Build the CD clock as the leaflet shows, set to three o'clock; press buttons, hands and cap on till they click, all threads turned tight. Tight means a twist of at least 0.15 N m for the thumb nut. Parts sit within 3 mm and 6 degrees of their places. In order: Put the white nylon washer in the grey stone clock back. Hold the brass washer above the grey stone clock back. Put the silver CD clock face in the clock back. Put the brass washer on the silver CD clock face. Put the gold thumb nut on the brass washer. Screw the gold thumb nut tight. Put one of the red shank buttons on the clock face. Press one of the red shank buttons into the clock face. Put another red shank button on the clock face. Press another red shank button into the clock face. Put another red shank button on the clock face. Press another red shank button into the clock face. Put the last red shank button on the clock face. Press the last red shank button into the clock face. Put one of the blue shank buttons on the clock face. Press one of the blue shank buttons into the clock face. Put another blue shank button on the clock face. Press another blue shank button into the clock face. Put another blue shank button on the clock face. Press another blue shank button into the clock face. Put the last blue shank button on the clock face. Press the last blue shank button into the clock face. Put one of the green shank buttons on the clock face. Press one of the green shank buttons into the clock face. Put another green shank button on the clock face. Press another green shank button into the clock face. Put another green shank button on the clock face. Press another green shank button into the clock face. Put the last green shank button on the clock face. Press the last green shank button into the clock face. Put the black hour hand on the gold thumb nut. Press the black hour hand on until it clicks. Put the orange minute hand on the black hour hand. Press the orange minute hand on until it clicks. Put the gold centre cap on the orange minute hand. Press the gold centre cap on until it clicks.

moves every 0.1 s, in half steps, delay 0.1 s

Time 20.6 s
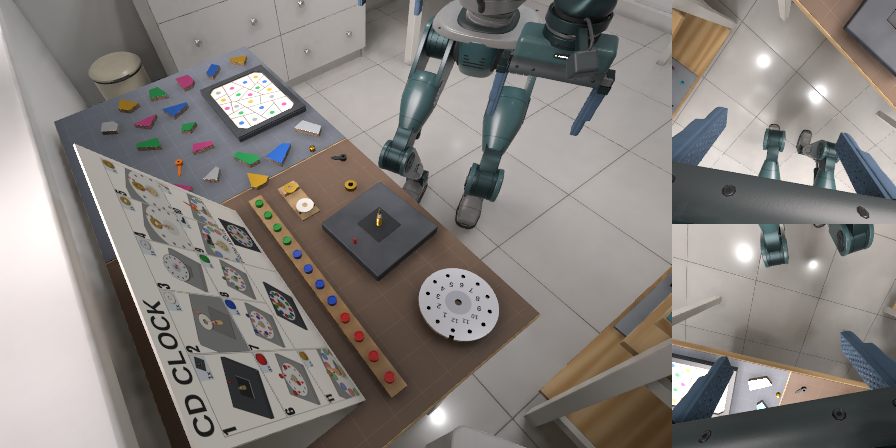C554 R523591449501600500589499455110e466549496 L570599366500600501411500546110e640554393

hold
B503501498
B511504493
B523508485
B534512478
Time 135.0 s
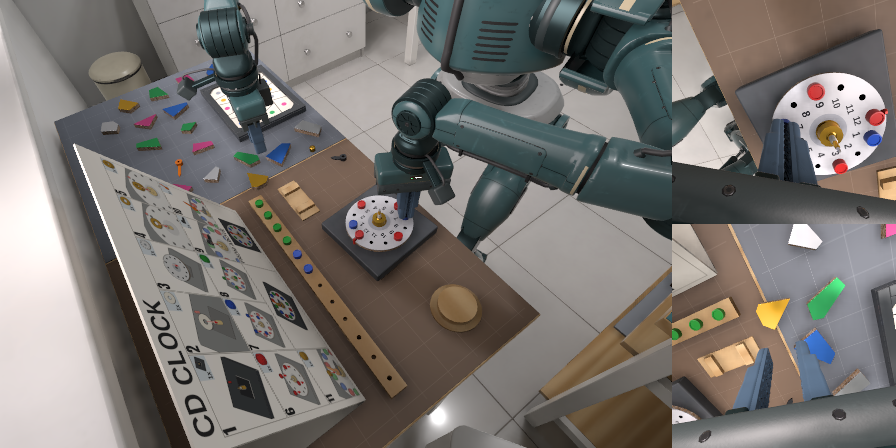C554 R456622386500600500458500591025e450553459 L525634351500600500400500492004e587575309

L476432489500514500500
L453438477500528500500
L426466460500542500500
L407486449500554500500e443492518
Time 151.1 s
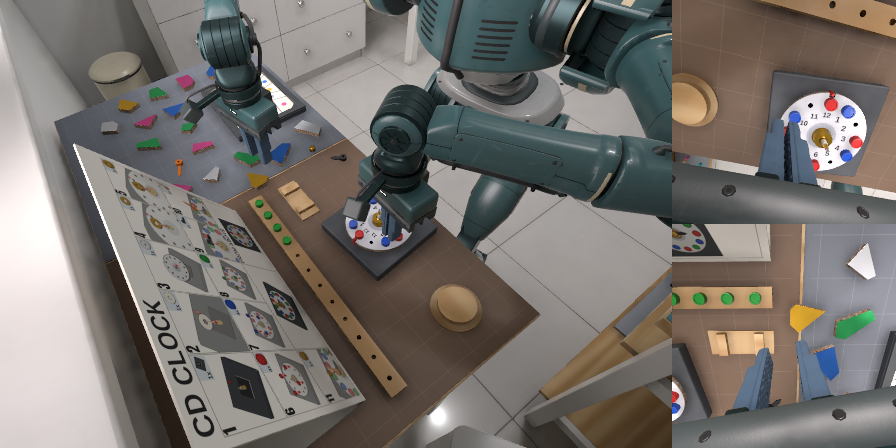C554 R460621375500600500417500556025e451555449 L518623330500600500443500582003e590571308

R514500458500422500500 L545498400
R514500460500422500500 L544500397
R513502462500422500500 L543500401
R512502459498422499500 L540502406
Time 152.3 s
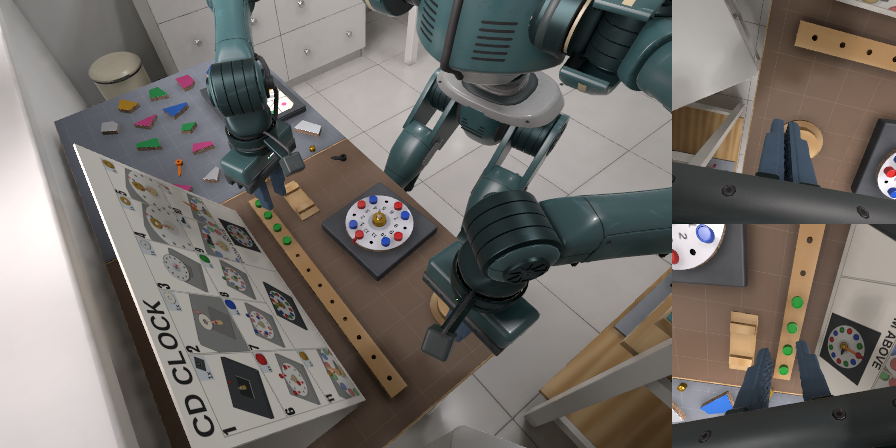C554 R468621349500600501459501409025e460562423 L533623294500600500443500582003e608572307

R511518466498422499500
R511526472500422500500
R506534481500422500500
R502540490500424500500
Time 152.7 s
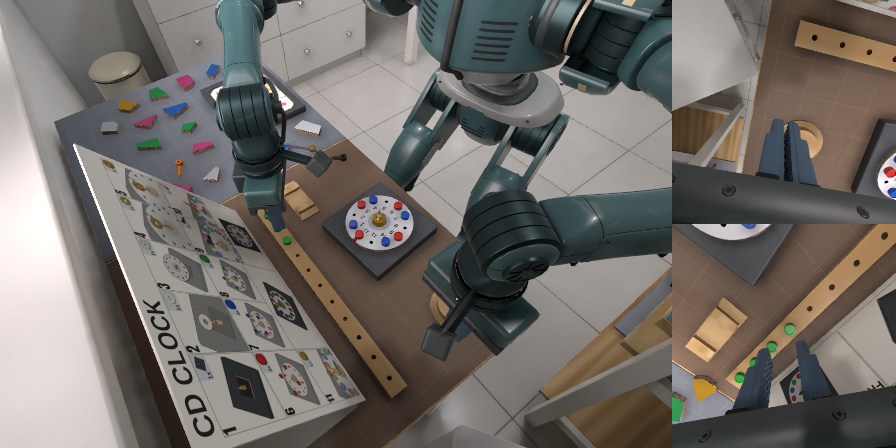C554 R470627343500600500516500401025e463567417 L533623294500600500443500582003e608572307

R502542496498428499500
R501540498498436499500
R500524500500462500500
R500508500
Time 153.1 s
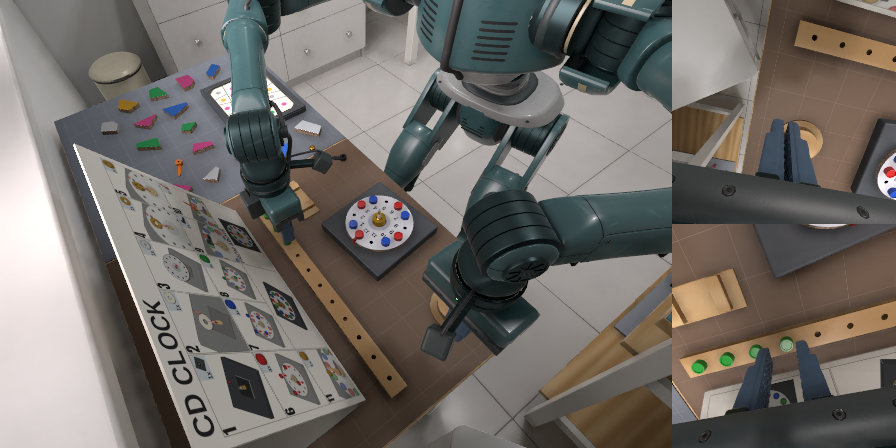C554 R470634342500600500556500417025e463572417 L533623294500600500443500582003e608572307

hold
hold
R499510497
R500520496
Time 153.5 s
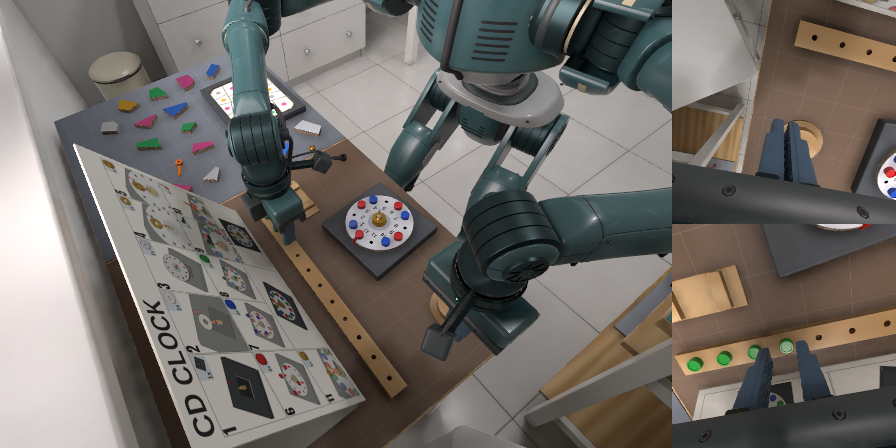C554 R470635342500600500557500418025e463572416 L533623294500600500443500582003e608572307

R502524496
R501520498
R500512500
hold
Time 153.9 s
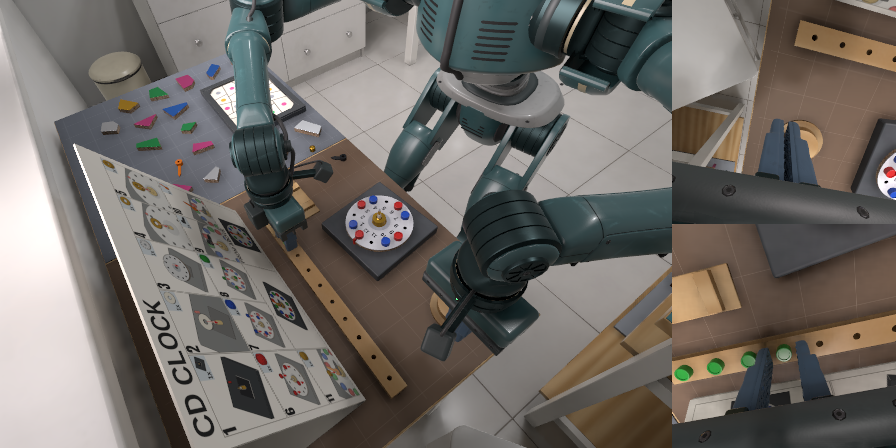C554 R471639342500600500557500418025e464574416 L533623294500600500443500582003e608572307

hold
R500500500500500500475
hold
hold
hold
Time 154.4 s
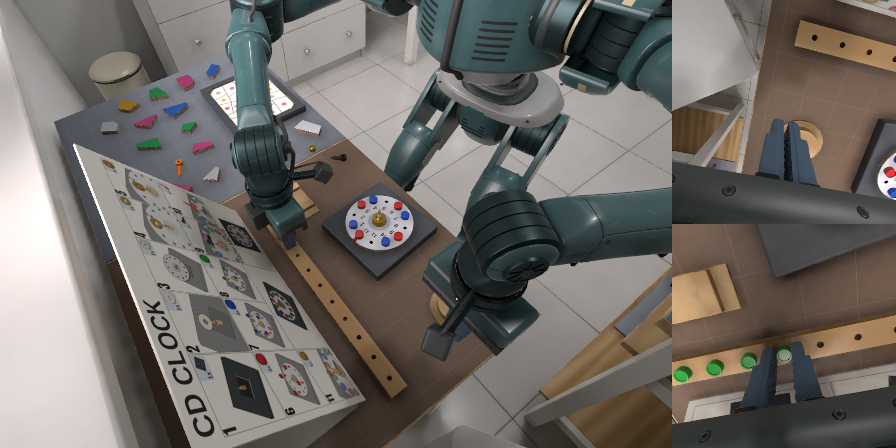C554 R471639342500600500557500418014e464574416 L533623294500600500443500582003e608572307

hold
hold
R500482500
R504464502500498500500
R517446506500488500500
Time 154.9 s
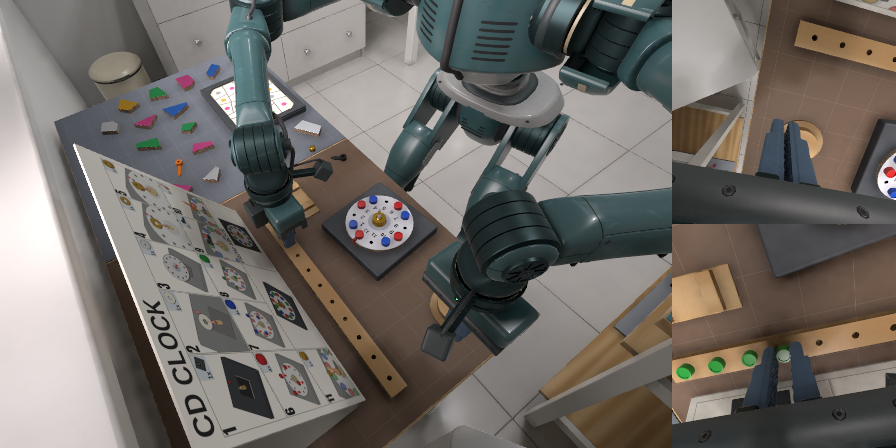C554 R471636342500600500557500418014e464572416 L533623294500600500443500582003e608572307

R538442513500476500500
R569460522500462500500
R593486531501454498500e498482505
R595498532501454498500e503486499
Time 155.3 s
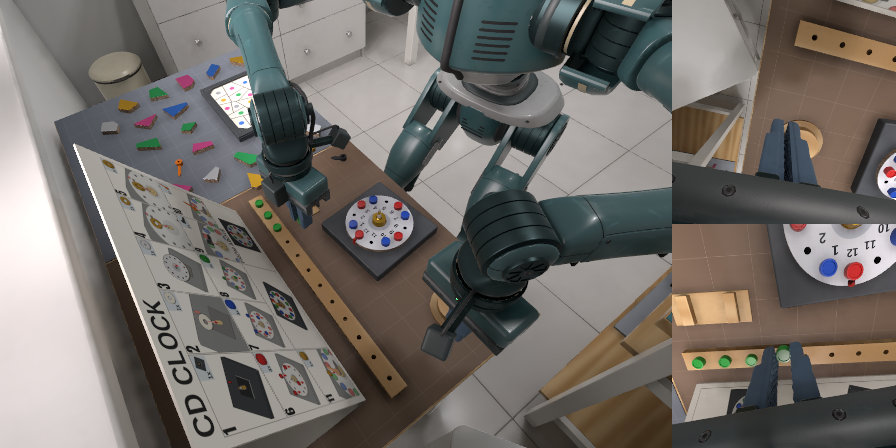C554 R485627346500600500576500435014e463567418 L533623294500600500443500582003e608572307

R583500529500460500500
R569504522501470498500
R554506516501478498500
R531506510501488498500
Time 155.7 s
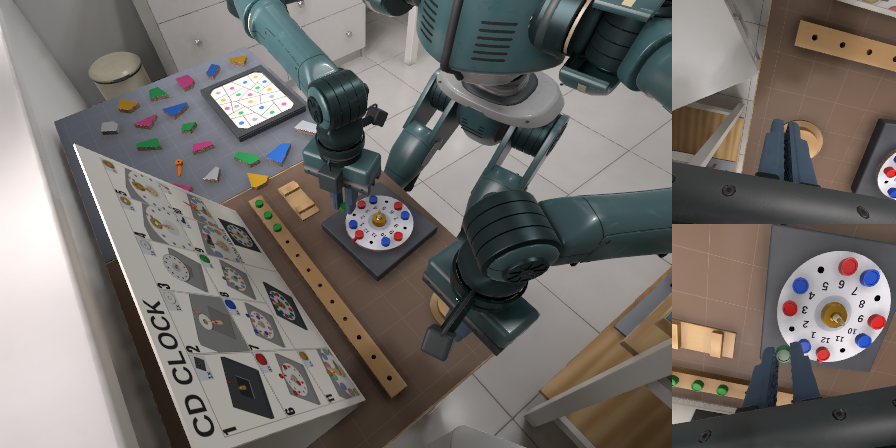C554 R500628351500600500589500455014e464566417 L533623294500600500443500582003e608572307

R511502505500496500500
R500500500
R498500499
hold
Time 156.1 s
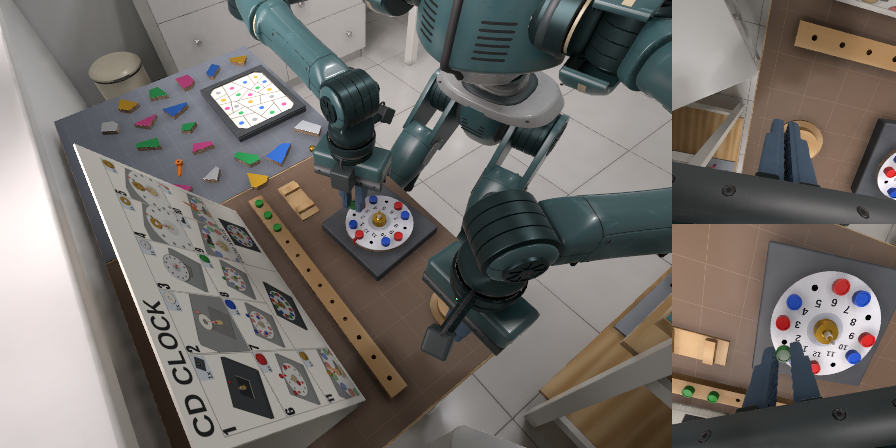C554 R501628352500600500590500457014e464566416 L533623294500600500443500582003e608572307

R500508500
R498516499
R499520497
R500518500
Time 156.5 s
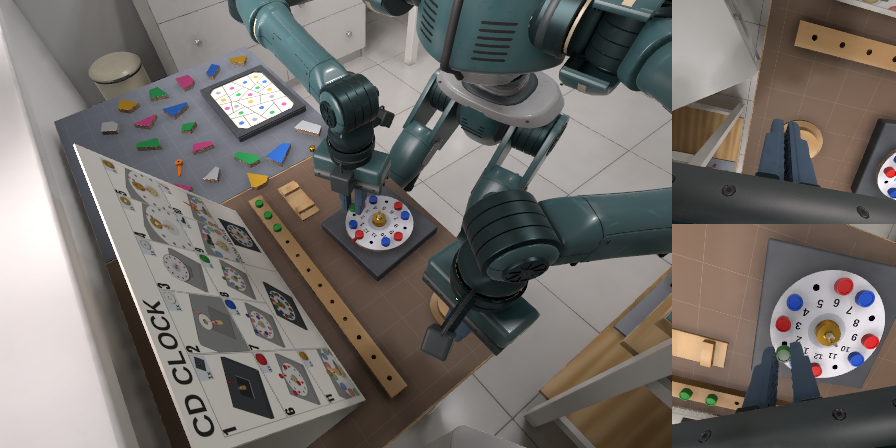C554 R501631352500600500590500457014e464567416 L533623294500600500443500582003e608572307

R502518501
R500516500
R500510500
hold
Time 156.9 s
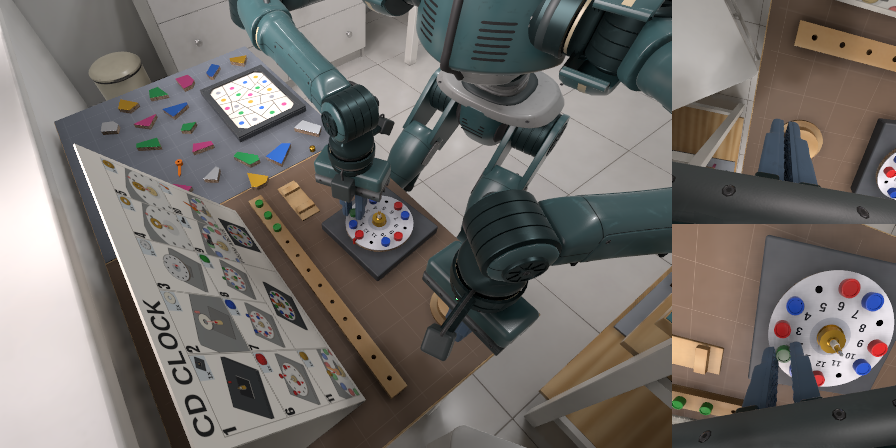C554 R501634352500600500590500457014e464569416 L533623294500600500443500582003e608572307

hold
R500502500500498500510
R500502500500498500506
hold
hold
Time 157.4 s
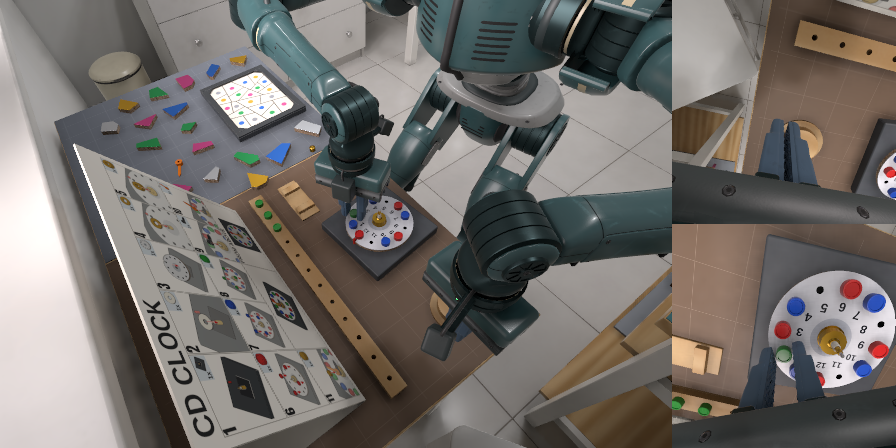C554 R501634352500600500591500458020e464569416 L533623294500600500443500582003e608572307

R500498500
R500490500
R500482500
R500486500
